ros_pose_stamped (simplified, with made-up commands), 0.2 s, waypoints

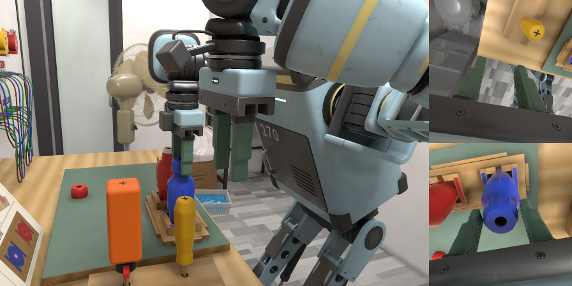R 421 106 171, 0 0 -100, -6 100 0, 50. L 431 365 256, -1 1 -100, 5 -100 -1, 39. Base. Camera 593 705 383, -37 -90 -25, -93 37 5
right_pose: {position: {x: 0.4211, y: 0.1061, z: 0.1708}, orientation: {x: 0.031, y: -1.000, z: 0.001, w: 0.001}}
right_gripper: {position: 0.0498}
left_pose: {position: {x: 0.4312, y: 0.3647, z: 0.2560}, orientation: {x: -1.000, y: -0.024, z: 0.006, w: 0.005}}
left_gripper: {position: 0.0389}
base: {forward: 0.0000, left: 0.0000, turn_left: 0.000}

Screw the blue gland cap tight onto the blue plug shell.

right_pose: {position: {x: 0.4211, y: 0.1061, z: 0.1705}, orientation: {x: 0.262, y: -0.965, z: 0.001, w: 0.001}}
left_pose: {position: {x: 0.4312, y: 0.3647, z: 0.2559}, orientation: {x: -1.000, y: -0.024, z: 0.006, w: 0.005}}
